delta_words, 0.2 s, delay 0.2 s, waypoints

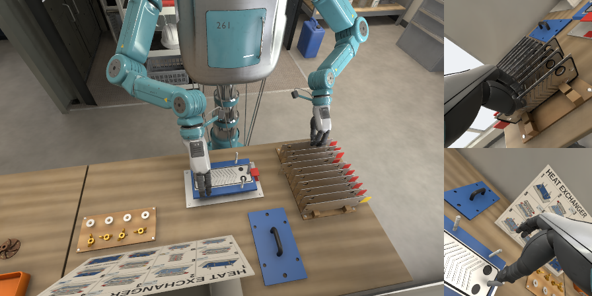R -45 583 345, 0 100 0, 16 0 -99, 87, tips 15 -5 124, 24 98 125, 6 98 125. L 358 656 550, 1 99 -10, -16 10 98, 0, tips 15 -43 123, 24 -56 125, 7 -57 124. Base. Camera 733, 1 79 62, 100 -2 0

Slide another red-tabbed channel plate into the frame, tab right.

R down 1 open 1t500500500i500500500m500500500 L away 1 tipaway 0t502487495i498508497m499505498 B500500500
